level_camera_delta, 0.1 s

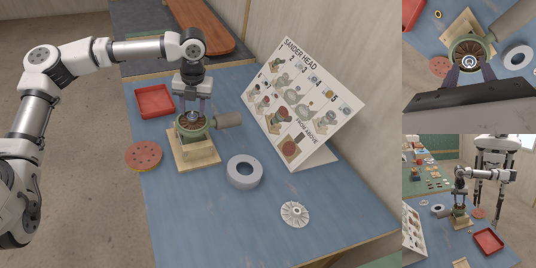R -13 539 608, -1 100 0, 99 1 -15, 47. Base. Camera 1512, 2 73 69, 100 -3 0

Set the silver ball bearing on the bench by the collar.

R500514500500500500500 B500500500
